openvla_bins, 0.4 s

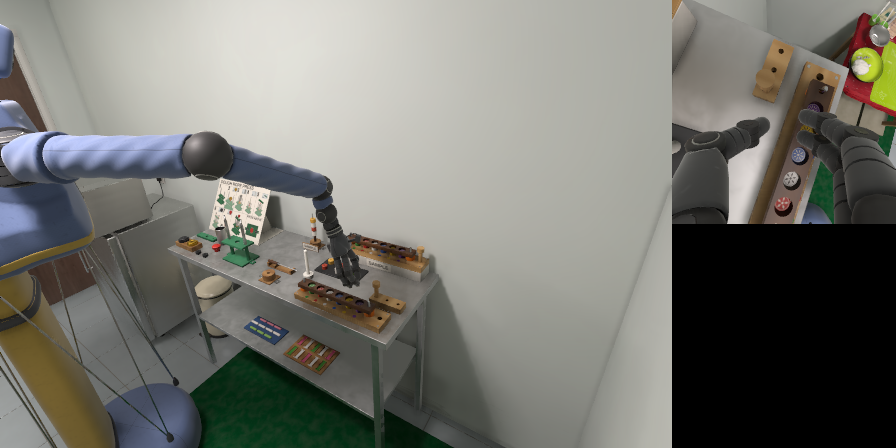R 69 199 1280, 39 90 19, -34 34 -88, 36, tips 0 -30 176, 15 28 178, -15 29 178. Base. Camera 1702, -8 -90 -43

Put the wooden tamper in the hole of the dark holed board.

158 115 125 101 113 85 63 128 128 128 128 128 128 128 128 128 128 128 128
